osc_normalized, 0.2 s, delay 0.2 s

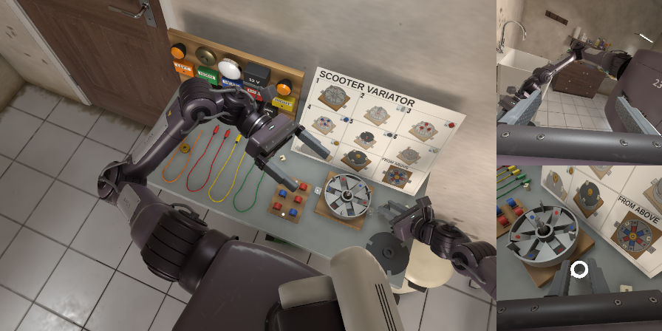R 503 -133 78, 37 63 -68, 87 -50 0, 25. L 334 97 438, -21 -98 -7, -93 18 31, 110. Base. Camera 28 48 1093, 35 22 -91, 50 -86 -1

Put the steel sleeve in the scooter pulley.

[-0.016, 0.172, 0.152, 0.000, 0.000, 0.000, 0.68, 0.000, 0.000, 0.000, 0.000, 0.000, 0.000, -1.00, 0.000, 0.000, 0.000]
